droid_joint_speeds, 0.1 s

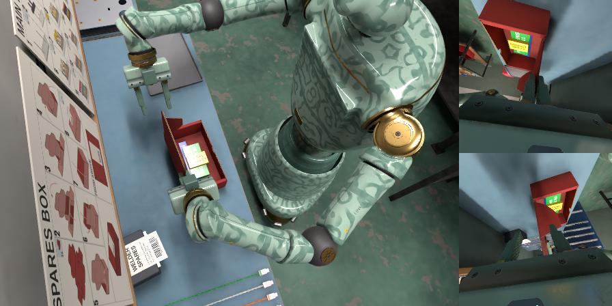R joints 77 17 -37 73 122 -121 -7, 604 -66 177, -3 62 -78, -100 -4 1, 56. L joints 68 35 -39 85 127 -102 -19, 581 137 148, 3 -74 -68, 100 5 -1, 5. Torso joints 243. Base. Camera 649 414 993, -22 -34 -92, -94 31 11

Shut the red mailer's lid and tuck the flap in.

[0.74, -0.51, -0.38, -1.06, -0.05, -0.37, 0.05, 0.49, 0.00, 0.00, 0.00, 0.00, 0.00, 0.00, 0.00, 1.00, 0.000, 0.000, 0.000, 0.00]
